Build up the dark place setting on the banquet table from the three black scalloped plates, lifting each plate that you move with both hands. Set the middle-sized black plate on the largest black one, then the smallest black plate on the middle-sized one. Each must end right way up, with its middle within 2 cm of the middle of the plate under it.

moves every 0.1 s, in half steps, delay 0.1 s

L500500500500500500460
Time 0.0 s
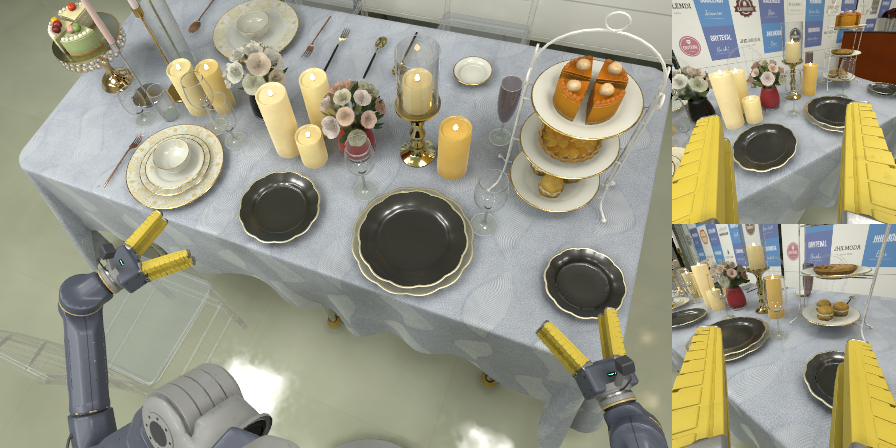C561 R586768331477507597596518521110e595761188 L379743382579507561562494422110e344768265

R498500502501500494500 L502502500500500500460
R494502503502498486500 L502504502500502502460
R485504504506496470500 L505506505500504504500
R477506507508492453500 L509510509499506506460
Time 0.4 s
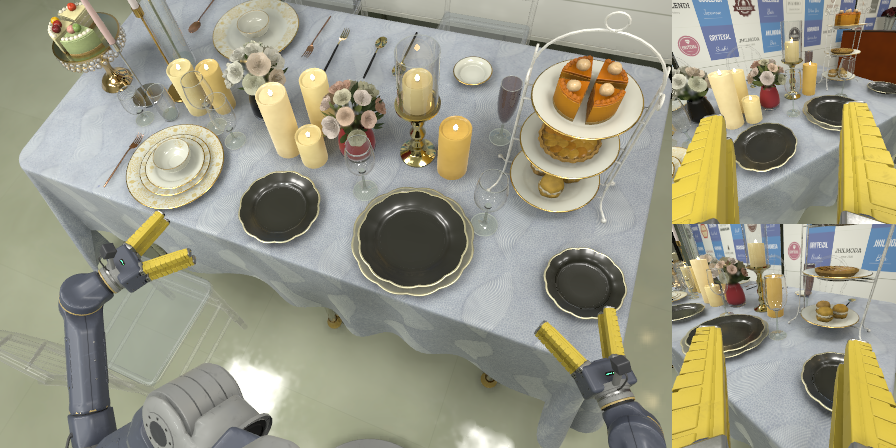C561 R584768332477508597597506523110e595761188 L379743382579508560561495421095e343767266

R471508511510490437500 L513514512499508506460
R464510512513488425500 L512516514499510508460
R460512513516486419500 L514518514499510510460
R460512513516486417500 L516520516499510510465
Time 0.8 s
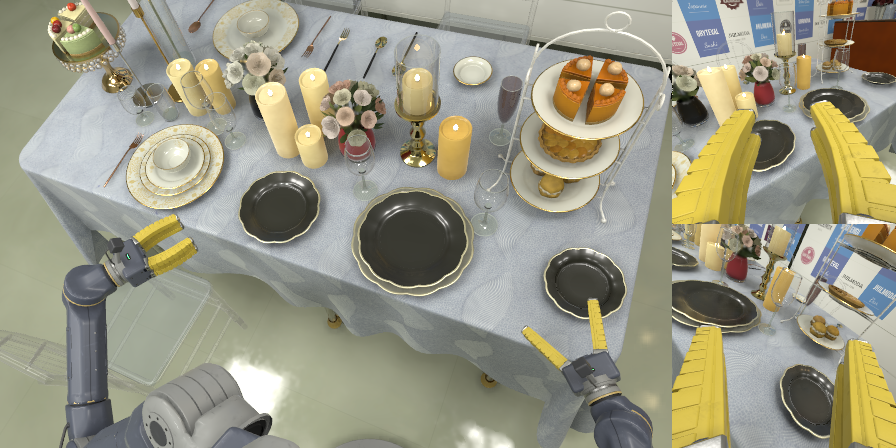C561 R577770334473512596584454529110e594763191 L382747385583513555556498417041e340765271

R458512515516484417500 L516520516499510508500
R458512515516484419500 L516518516499510508500
R456514515518482420500 L516518516499510510500
R456512515518482420500 L518520516501510510500
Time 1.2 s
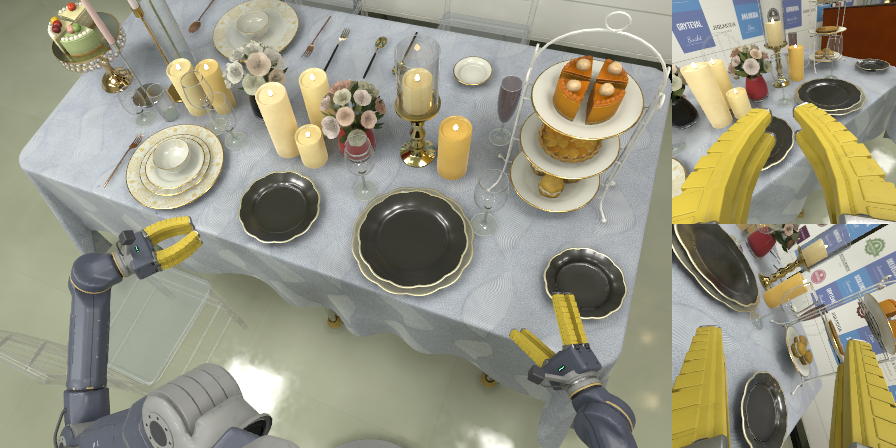C561 R567773337471516594538411527110e593765196 L386751389586519548549501413021e337762277

R456512515518480420500 L516520516499510508500
R454514515519480422500 L516520516499510508500
R456512515519480422500 L518520518499510508500
R454512515519478422500 L518522518499510508500
